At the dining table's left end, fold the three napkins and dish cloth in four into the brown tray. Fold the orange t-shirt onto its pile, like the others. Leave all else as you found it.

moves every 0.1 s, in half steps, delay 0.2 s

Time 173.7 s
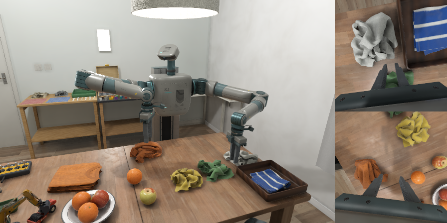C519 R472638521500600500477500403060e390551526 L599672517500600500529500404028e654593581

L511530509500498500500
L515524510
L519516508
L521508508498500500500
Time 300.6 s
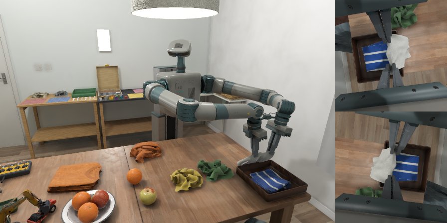C519 R621651492518598506529500404002e524579478 L643652499482598495471500596010e671591587

R508522463 L510520463
R508520465 L510522467
R508522467 L508522469
R508522469 L508522469
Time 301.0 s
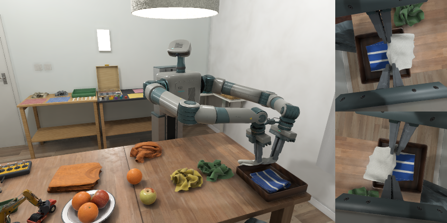C519 R622655486518598506529500404002e525582479 L645655493482598495471500596010e667593581

R507524471 L508522469
R507524471 L507524471
R507524471 L507524473
R507524471 L505524472
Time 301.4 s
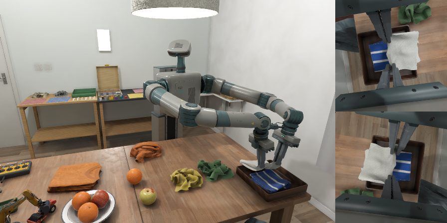C519 R624660480518598506529500404002e527585480 L647660487482598495471500596010e664594576

R505526472 L505524472
R505526472 L505526472
R507528473 L507528473
R507528473 L507530473
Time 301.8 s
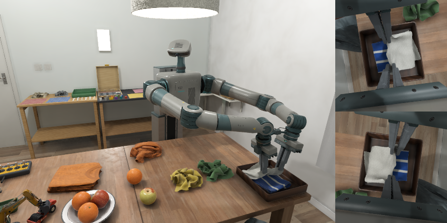C519 R626665475518598506529500404002e529588482 L649665482482598495471500596010e660596571

R505532472 L507530473
R505530474 L507528475
R505526476 L505526476
R504522480 L504524480
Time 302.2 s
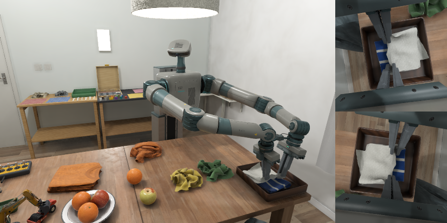C519 R627670470518598506529500404002e532592484 L650670477482598495471500596010e655598566

R502520484 L502520484
R501518488 L503518488
R501514490 L501514490
R501508492
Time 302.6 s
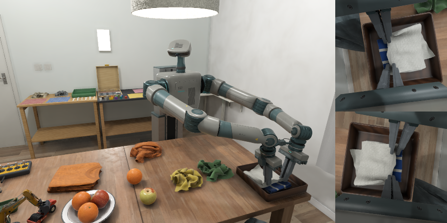C519 R628674467518598506529500404002e534594486 L651674474482598495471500596010e650600562

hold
hold
hold
L498498502
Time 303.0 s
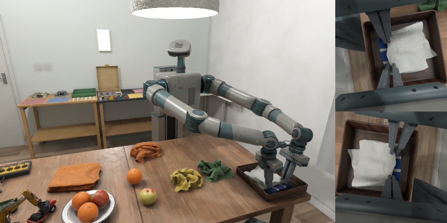C519 R629676466518598505529500404002e535595487 L652676473482598495471500596010e649600561

hold
hold
R496496504
hold
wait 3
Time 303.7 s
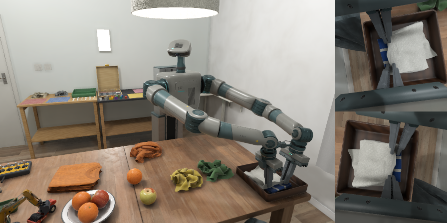C519 R628676466518598505529500404002e535595487 L652676473482598495471500596010e649600561

R500498496498500500500e513494510 L498496496498500500500
R501498490494500499500 L499496492494500499500
R501498488492500499500 L499496490492500499500
R501498492492500497510 L501496492492500499509
R500498496494500497507 L500496496494500499500
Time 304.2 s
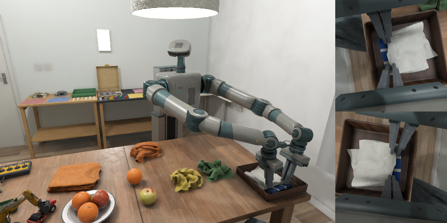C519 R629676464519598503529497404002e536594487 L652676471482598492471503596010e649600561

R498496498496500498505 L498496498496500500510
L498496500496500500506
R496496502498500500517 L498496502496500498506
R498496502498500500500
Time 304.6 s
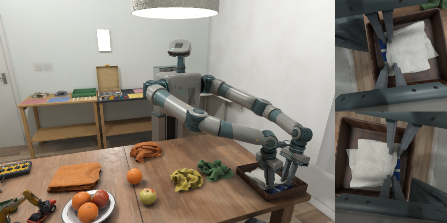C519 R629676464520598501529495404008e535593487 L652676470483598489471505596018e650601562

R498496502496500500500
R498500496494500497500 L498500498496500500500
R499502490492500497500 L501502492492500499500e500500500
R502504484490500497500 L502504486490500497500
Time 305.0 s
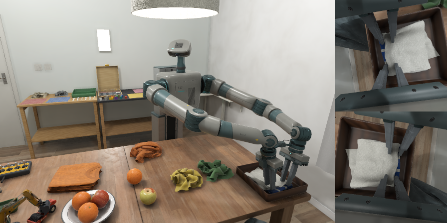C519 R629675464520598498529493405025e534593486 L652676470483598488471507596026e651601563

R504504482490500497497 L504502480488500497497
R504500480490500497496 L504500478490500497500
R504498480492500497500 L506496481492500497500
R504494482494500497500 L504494482494500497500
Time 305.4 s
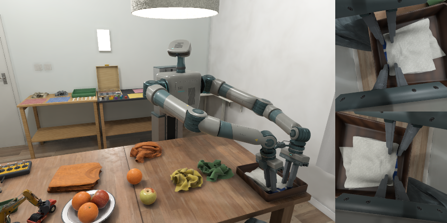C519 R630676460522597493529487405021e534594486 L653677467485597482471513595023e652601564

R502490484494500497511 L502488484494500497510
R499480492 L501480492
R494470499500500500515 L500470502500500500514
R491456507 L501456510
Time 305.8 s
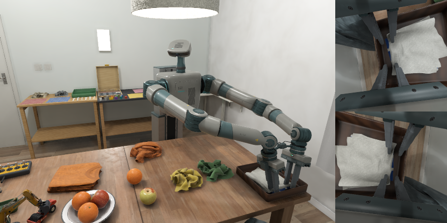C519 R631675457523597490529483406032e534593486 L654675464486597479472517594033e651601563

R489446511504500500509 L500446516504498500509
R486440515504500500500 L500440520
R484440516504500500515 L500440522504500500515
R480444520508500501500e483468488 L499442526506500505500
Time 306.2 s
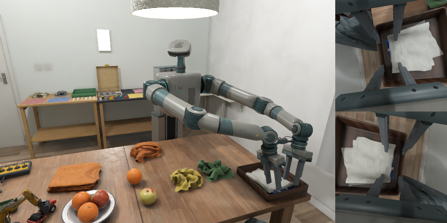C519 R629666459522597492529485405063e532588484 L655666467486597480471515594064e654597565

R479446526510498501515 L498448532509502507515
R474452533512500501500 L499452540509500507500
R469454539512500499515 L499454548509500507515
R465454544512500499500 L500454556509500507500
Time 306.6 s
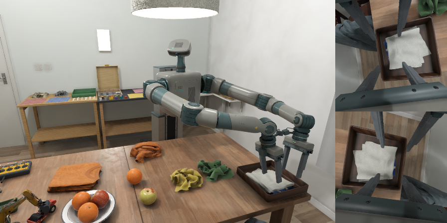C519 R627658463522597496529490405080e528583481 L655658471483597484471510595080e657592567

R462454550512500499515 L499454562511500507515
R459456556514498500500 L498458568511502507500
R457460556512498499500 L498460568509502507500
R469472539 L498472550507500507500
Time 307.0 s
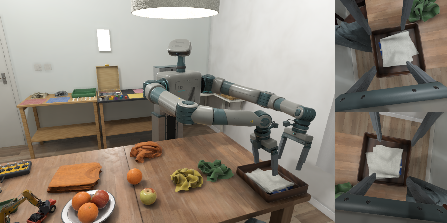C519 R620649472523597504529497404110e520580477 L655650483478597491471503596110e662589573

R483486522506500501500 L497484526504500504500
R493496507
R496500502502500500500
R498498502
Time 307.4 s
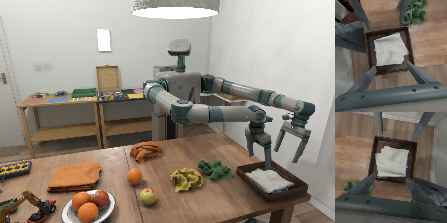C519 R617647476523597507529500404110e516579475 L655647488476597493471500596110e665589577

hold
hold
hold
L498498502
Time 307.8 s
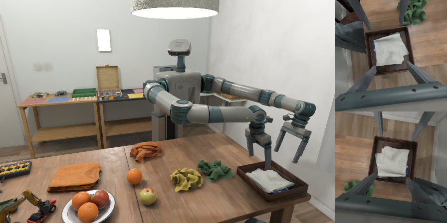C519 R617647476523597507529500404110e516579475 L655647488476597493471500596110e665589577

L498496502
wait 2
R483494508500500500496e491494495 L489502511502486498494e505498507
R470492515500500500492e477490489 L480506520504470496487
R458490519 L473508525505460494500
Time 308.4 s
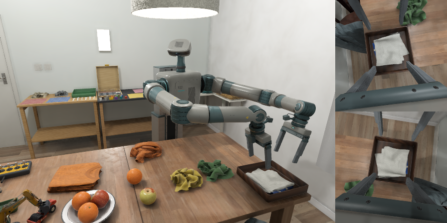C519 R617647476523597507529500404108e516579474 L655647488476597493469499595104e666588578

R453488521500500498497 L471508525505458494494
R453486521 L473508523505458494500
R452488519500500500496 L473512523507458495494e506500517
R452488519500500500500 L473514523507458495500e504502515
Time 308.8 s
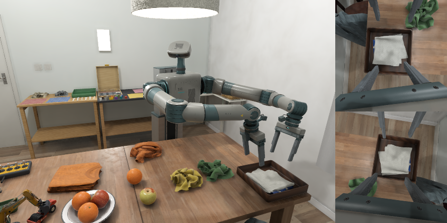C519 R609645480524597507529500404099e508577472 L651649492482598490446499584091e669590583

R449488520502500500496 L475512523507458495493
R445492520 L475514523507458495500
R446490518502500500496 L478512520504458496494
R446488518 L478514520504458496500
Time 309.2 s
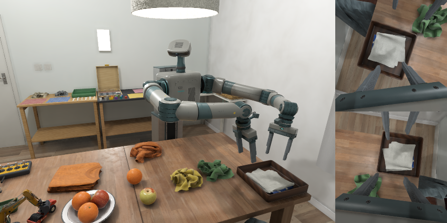C519 R601644483524597507529500404091e500575469 L647652496488599490426498568078e670590586

R446486518500500498497 L480514520505458494494
R444486518 L480512518507458495500
R442486518500500500496 L480512516507458495494
R442486516500500500500 L482512514507458495500
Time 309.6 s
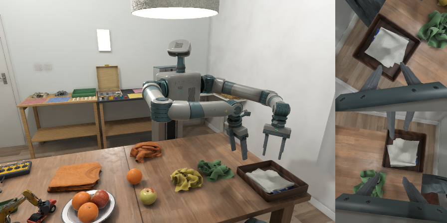C519 R592642486525597507529500404084e491574467 L643654499494599491411499546066e671592587

R442486518 L482514516505458494495
R440486517502498496500 L482514514504460496500
R435486519503496494497 L480514514504462498496e495508493
R432486516503496492500 L481514512504462500500e495508493
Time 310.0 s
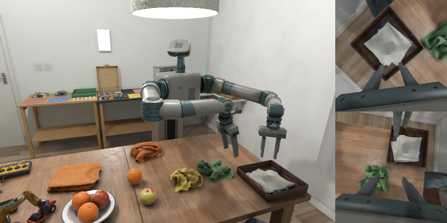C519 R580639489526596507529499404077e481573466 L640657502499600493402500519051e670593587

R430486516503496492500 L481514512504462502496e493508489
R426484516505494492500 L481514512504462502500
R426484518505494492496 L483516512504462500495
R424482518505494492500 L483516512504462500500
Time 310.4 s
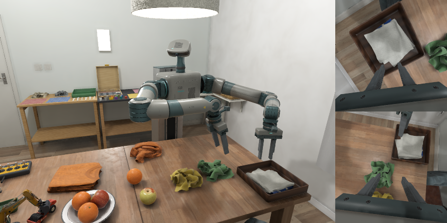C519 R569637492530595509531499405077e466574466 L637660503499600495400499499047e669595586

R426484516503496492500 L485516510504462500496
R426484514503496492500 L487516509504462502500
R430484514503494490497 L489518509504464502496
R434486513505494491500 L491520507504464500500
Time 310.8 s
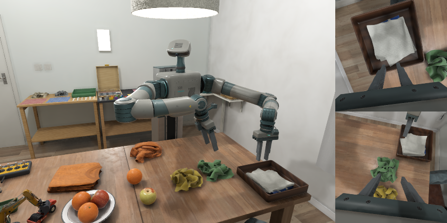C519 R556634494535593512534500406073e450575469 L635663505500600498403499476038e668597585

R438488513505494492500 L493522505502464500500
R444488512505494492500 L496526504502474500500
R451486511503492492500 L500530502
R454488511503490492500 L500534502
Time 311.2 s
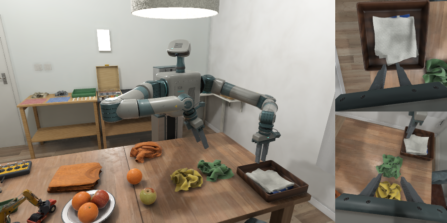C519 R544632496540590516538500407070e435576474 L633668506500600500411500455034e667600584

R457488509505490492500 L500536502
R459490509505490492500 L500538502
R465490508505492492500 L500540502
R477494505503494494500 L500528502
